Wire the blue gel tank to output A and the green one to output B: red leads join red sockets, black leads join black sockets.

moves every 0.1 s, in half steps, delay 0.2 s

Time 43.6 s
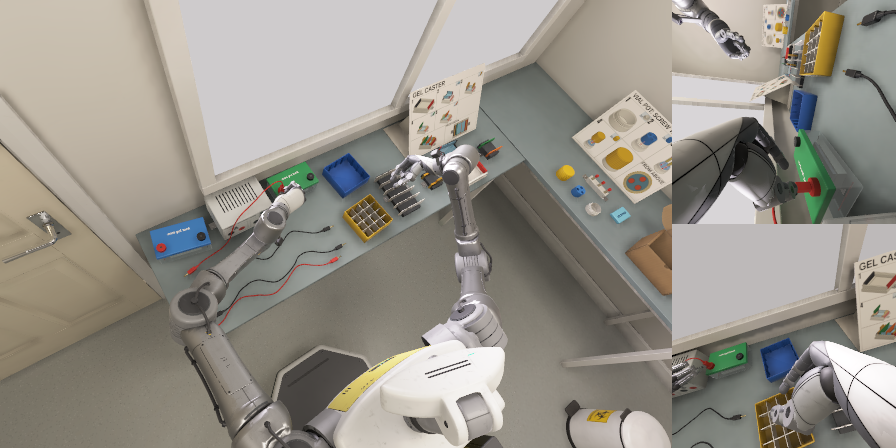C563 R595750411441570460487541590010t515532634i516569635m507547580r489543572e658756341 L508779406474568569415519450010t516468634i517431635m506452579r489456571e457723289

L526496469483468456500e498510496
L526498469483468456500e499516492
L526498469483468456500
L526498471483470456500
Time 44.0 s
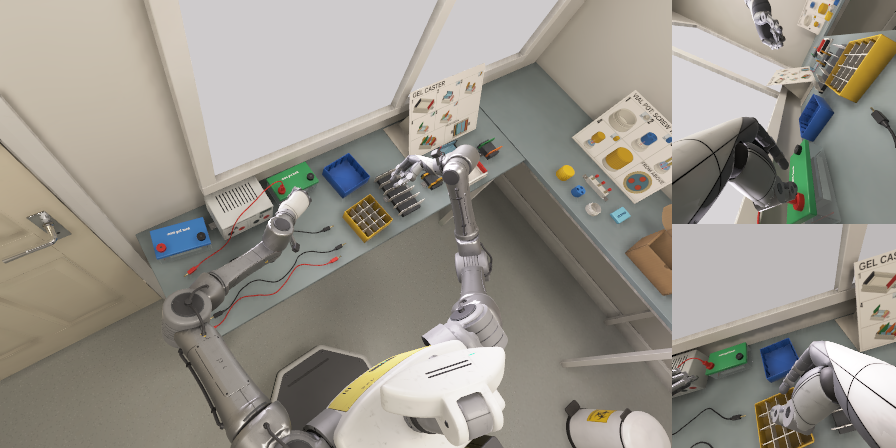C563 R595750411441570460487541590010t515532634i516569635m507547580r489543572e658756341 L514778399484582555437535431009t516468634i517431635m507453580r489456571e454720287

L524500471483470458500
L524504471485468458500
L523508472485468456500
L521510474483468456500e512548483
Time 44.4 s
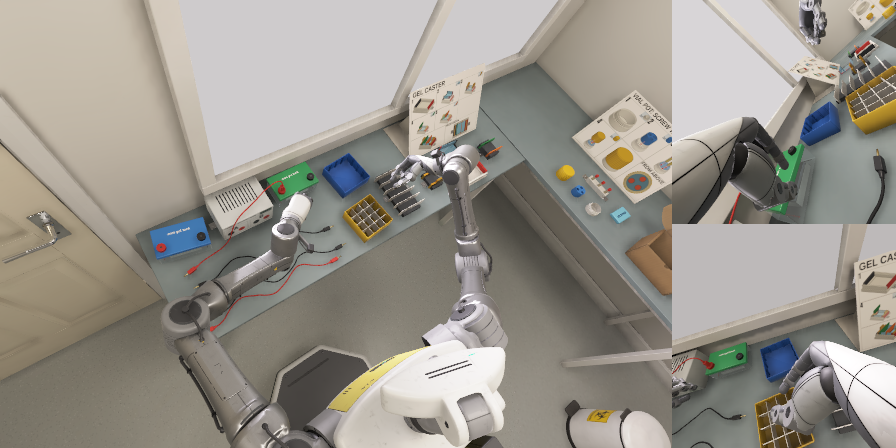C563 R595750411441570460487541590010t515532634i516569635m507547580r489543572e658756341 L520778392501591542467540415009t516468634i517431635m507453580r489456571e454725284

L521514476483468456500e514544485
L521518476483468458500e518552482
L519524478485468458500e525560479
L520528480485470456500
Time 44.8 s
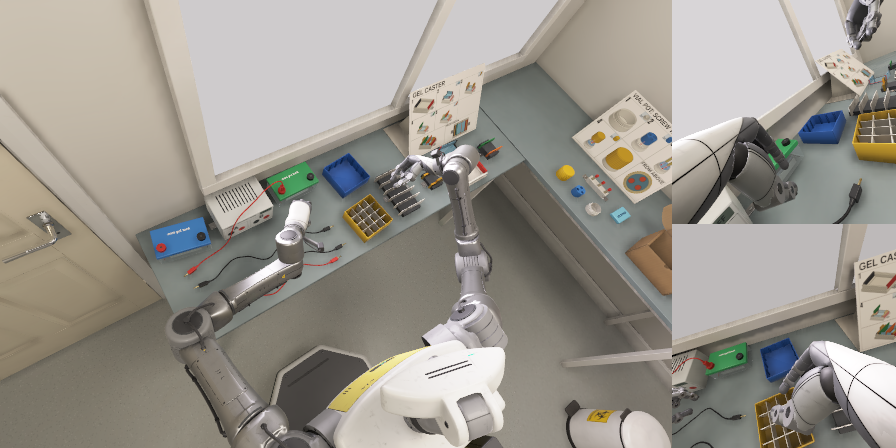C563 R595750411441570460487541590010t515532634i516569635m507547580r489543572e658756341 L526781387522592533500534406009t516468634i517431635m507453580r489456571e456735280

L520530482485470456500
L520536484483470458500
L521542490484472462500
L520544498488476468500
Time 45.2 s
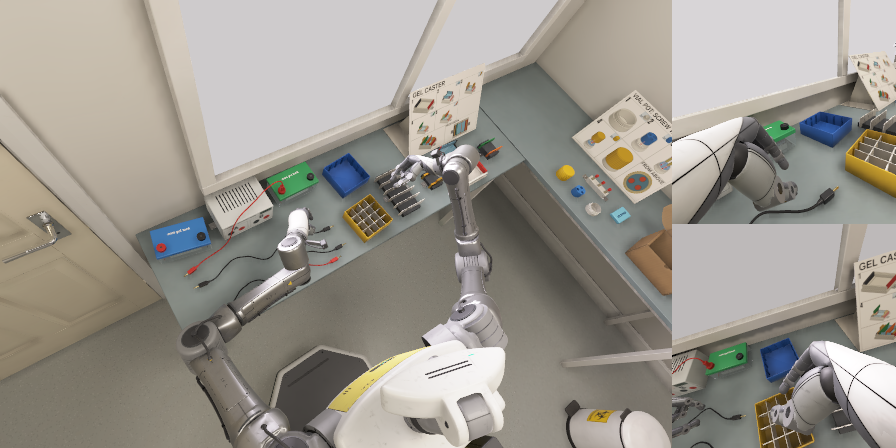C563 R595750411441570460487541590010t515532634i516569635m507547580r489543572e658756341 L531787383543585530530518406009t516468634i517431635m507453580r489456571e461748275

L516542504491480477500e541538493
L512530503496488485500e530522497
L506514501499494494500
L500502498500498498500
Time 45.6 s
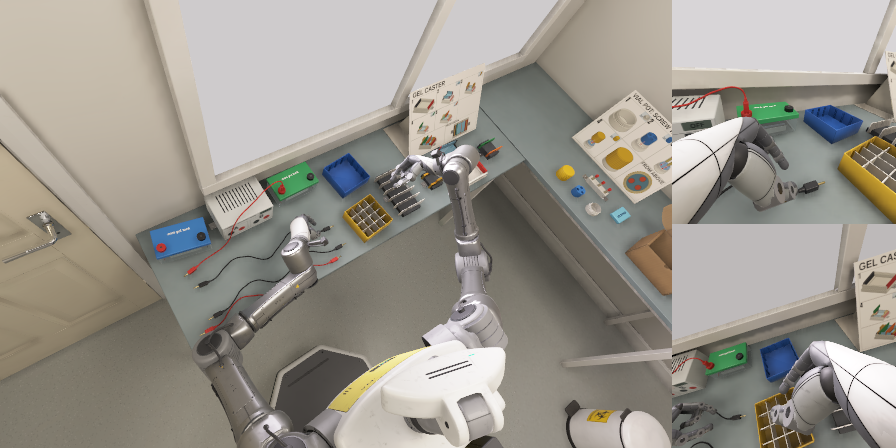C563 R595750411441570460487541590010t515532634i516569635m507547580r489543572e658756341 L535796384556577530547501412009t516468634i517431635m507453580r489456571e469759271

hold
hold
L512506503
L527516511
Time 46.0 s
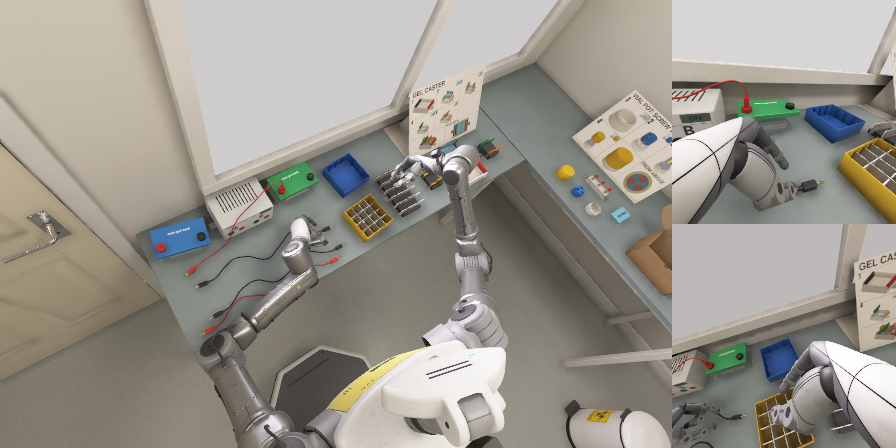C563 R595750411441570460487541590010t515532634i516569635m507547580r489543572e658756341 L536797384557576531548500412009t516468634i517431635m507453580r489456571e471760271

L536524516
L536526516500498502500
L527526511
L517524506
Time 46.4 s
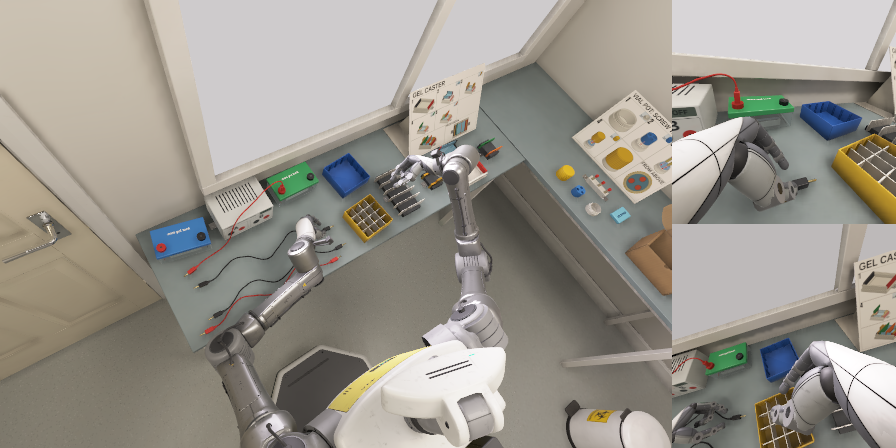C563 R595750411441570460487541590010t515532634i516569635m507547580r489543572e658756341 L541802387557576531548500412009t516468634i517431635m507453580r489456571e477762273

L508522503
L504518500e513504506
L502510498e506500505
hold
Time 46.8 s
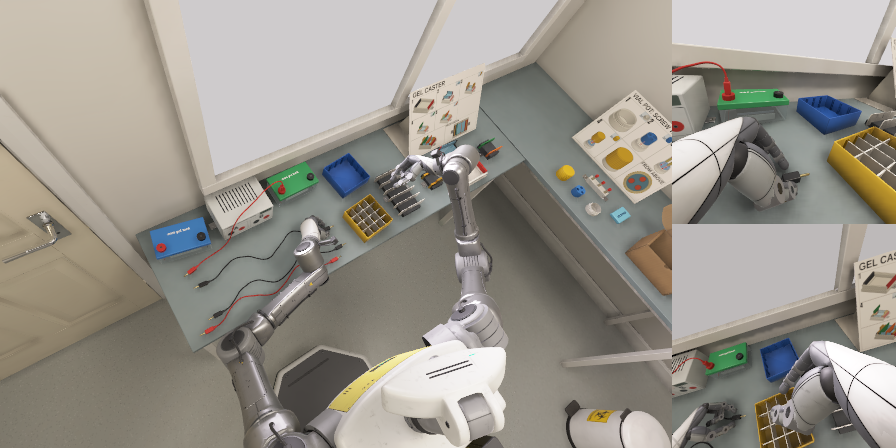C563 R595750411441570460487541590010t515532634i516569635m507547580r489543572e658756341 L545807389556577531549500413009t516468634i517431635m507453580r489456571e483764274

L500502498t500501500
hold
Lt500499500i500501500
L500498498t500497500i500504500
L500496498
L500494498t500496500i500505500
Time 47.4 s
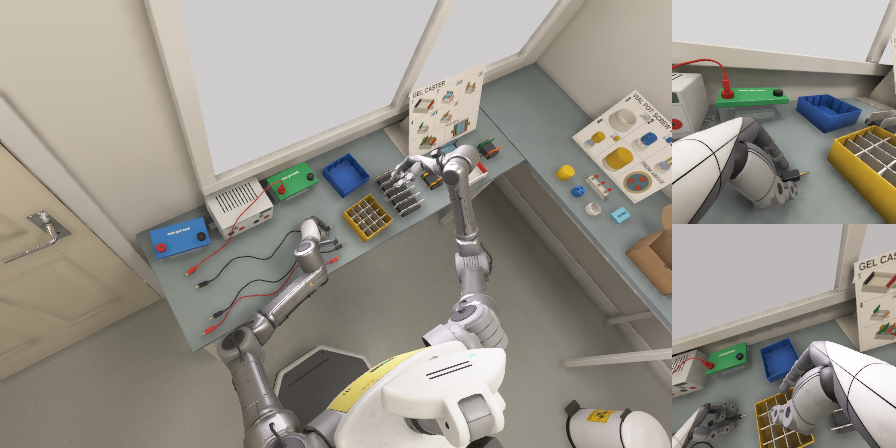C563 R595750411441570460487541590010t515532634i516569635m507547580r489543572e658756341 L545808389556577531549500413008t516467634i517431635m507453580r489456571e484764274

Li501505500
L498496498t501497500i501505500
Lt499500500i500501500
Lt501486495i502514494m500500498r500500499
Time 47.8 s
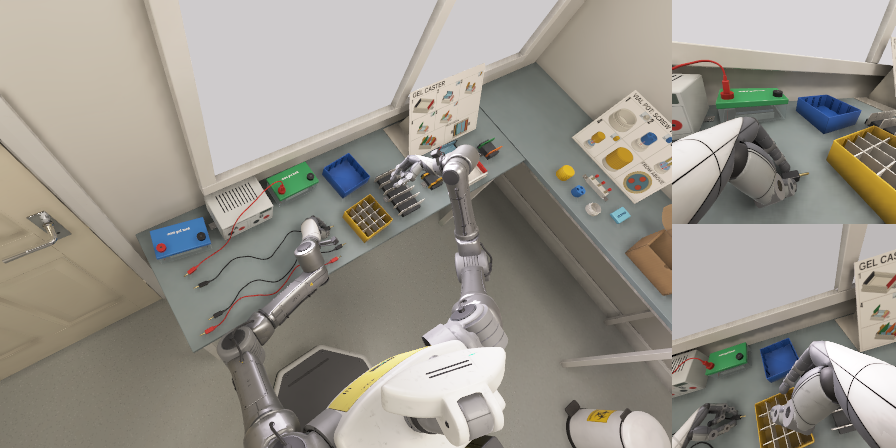C563 R595750411441570460487541590010t515532634i516569635m507547580r489543572e658756341 L545807389556577531549500413002t516464634i517437636m507453580r489456571e484764274

Lt503472488i505527487m500500496r500500497
Lt504463481i507535480
Lt504464482i507534481m500500497r500500497
L500494496t504465483m500500497r500500497
